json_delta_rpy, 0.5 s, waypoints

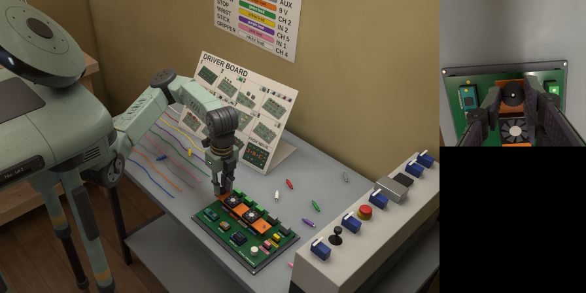R 491 -229 81, 0 0 -100, 100 -8 0, 24. Base. Camera -127 -913 995, 51 58 -63, 74 -67 0

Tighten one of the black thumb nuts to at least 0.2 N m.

{"arm": {"position": {"x": -0.8, "y": -0.7, "z": 0.0}, "grip": 0.33}, "base": {"forward": 0.0, "left": -0.1, "turn_left": 0.0}}
